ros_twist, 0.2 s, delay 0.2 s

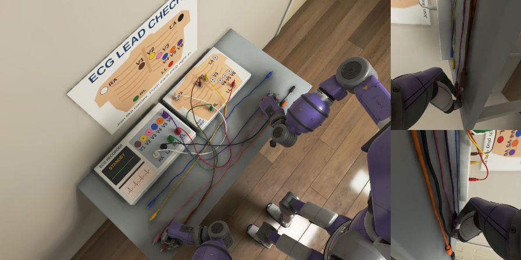R 451 -302 13, 4 -82 -57, 100 0 7, 0, tips 14 37 124, 16 58 126, 7 44 64, -10 42 56. L 412 403 15, 5 82 -57, -100 0 -8, 1, tips 15 -36 124, 16 -58 125, 7 -44 65, -10 -42 58. Base. Camera 401 243 1054, 20 -21 -96, -75 -66 -1

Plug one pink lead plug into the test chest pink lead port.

right_twist: {linear: {x: 0.000, y: 0.000, z: 0.016}, angular: {x: 0.00, y: 0.00, z: 0.00}}
right_gripper: {position: 0.000}
right_thumb: {thumb_x: 0.000, thumb_y: -0.010, thumb_z: 0.005}
right_index: {index_x: 0.000, index_y: 0.010, index_z: 0.005}
right_middle: {middle_x: 0.000, middle_y: 0.000, middle_z: 0.000}
right_ring: {ring_x: 0.000, ring_y: 0.000, ring_z: 0.000}
left_twist: {linear: {x: 0.000, y: -0.001, z: 0.018}, angular: {x: 0.00, y: 0.00, z: 0.00}}
left_gripper: {position: 0.000}
left_thumb: {thumb_x: 0.000, thumb_y: 0.000, thumb_z: 0.000}
left_index: {index_x: 0.000, index_y: 0.000, index_z: 0.000}
left_middle: {middle_x: 0.000, middle_y: 0.000, middle_z: 0.000}
left_ring: {ring_x: 0.000, ring_y: 0.000, ring_z: 0.000}
cmd_vel: {linear: {x: 0.000, y: 0.000}, angular: {z: 0.00}}
